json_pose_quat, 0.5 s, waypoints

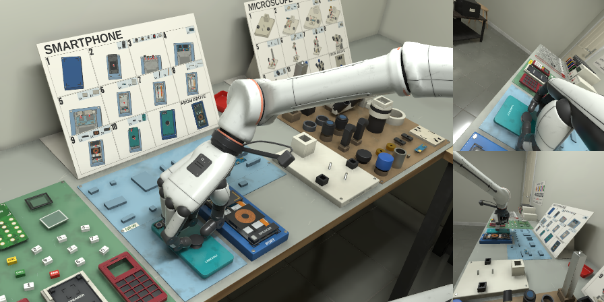R 368 487 22, -2 0 -100, -33 94 0, 13, tips 24 41 154, 25 88 156, 9 62 98, -14 58 87, -30 57 79. Base. Camera -299 764 740, 74 -36 -57, -36 -93 11
{"arm": {"position": [0.368, 0.487, 0.022], "rotation": [0.011, 0.169, -0.986, 0.000], "gripper": 0.013, "thumb": [0.024, 0.041, 0.154], "index": [0.025, 0.088, 0.156], "middle": [0.009, 0.062, 0.098], "ring": [-0.014, 0.058, 0.087], "little": [-0.030, 0.057, 0.079]}, "base": [0.000, 0.000, 0.000]}

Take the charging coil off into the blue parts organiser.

{"arm": {"position": [0.368, 0.487, 0.021], "gripper": 0.024, "thumb": [0.023, 0.035, 0.154], "index": [0.024, 0.098, 0.156], "middle": [0.009, 0.062, 0.106], "ring": [-0.014, 0.058, 0.092], "little": [-0.030, 0.056, 0.084]}}
